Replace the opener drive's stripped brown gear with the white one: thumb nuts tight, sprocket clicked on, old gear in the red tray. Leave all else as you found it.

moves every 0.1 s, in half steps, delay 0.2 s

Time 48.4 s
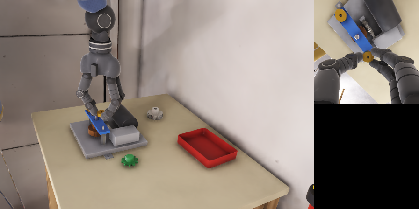C525 R465596443500600500597500474014t500481676i515518677m485517678e473466342

R449498556500576502500e513494559
R447498557500576502500e512494563
R447498557500576500500
R447498557500576500500
R447504557500574500500e511502569
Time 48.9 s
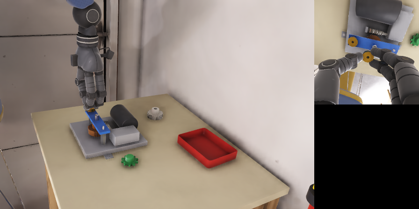C525 R453596456500600500556500417014t500481676i515518677m485517678e475463358

R447512557500574500500e512504573
R447518557500574502500e512510577
R448528559502576502500e516520585
R449544556502576500500e521530592
R449552556500578500500e521538600
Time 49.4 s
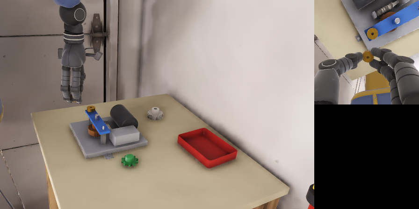C525 R439600472500600499489499401014t500481676i515518677m485517678e478463381

R454560549500582500500e521546594
R461566540500584500500e522552585
R471562528502570500500e522552565
R484548515502544500500e519542539
R493532505500522500500t500507497i500495498m500495498e514530520
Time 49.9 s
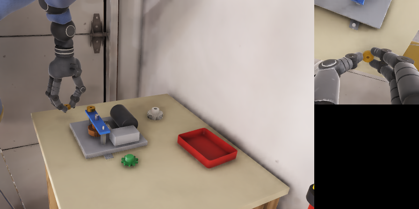C525 R427616485500600499424500435014t500481676i515518677m485517678e483473408

R496516501500510500500t500499500i500499500m500499500e509518504
R498504500t500498500i500501500m500501500e505508495
Rt500498500i500503500m500503500e505502493
Rt500497500i500504500m500504500
Rt500497500
